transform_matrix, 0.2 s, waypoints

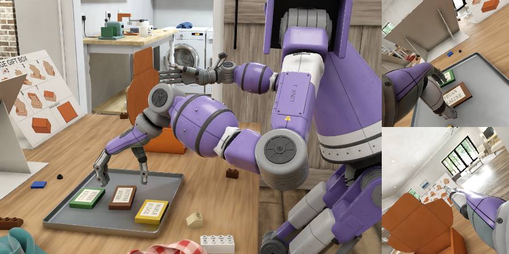R 475 -344 952, 38 90 -20, 93 -37 6, 29, tips 56 104 74, 27 143 96, 4 153 102, -18 145 97. L 462 289 836, 2 0 -100, -98 -18 -2, 74, tips 15 0 124, 21 -88 125, 4 -89 125, -13 -88 122. Base. Camera 129 1193 1248, 18 -94 -29, -98 -19 1
right matrix: 0.019 0.926 0.376 0.475 0.210 -0.371 0.905 -0.344 0.978 0.062 -0.201 0.952; gripper: 0.029; thumb: 0.056 0.104 0.074; index: 0.027 0.143 0.096; middle: 0.004 0.153 0.102; ring: -0.018 0.145 0.097
left matrix: 0.177 -0.984 0.021 0.462 -0.984 -0.177 0.002 0.289 0.002 -0.021 -1.000 0.836; gripper: 0.074; thumb: 0.015 0.000 0.124; index: 0.021 -0.088 0.125; middle: 0.004 -0.089 0.125; ring: -0.013 -0.088 0.122
base: 0.000 0.000 0.000

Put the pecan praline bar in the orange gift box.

left matrix: 0.177 -0.984 0.020 0.462 -0.984 -0.177 0.002 0.289 0.002 -0.020 -1.000 0.828; gripper: 0.067; thumb: 0.015 -0.006 0.124; index: 0.021 -0.086 0.125; middle: 0.004 -0.087 0.125
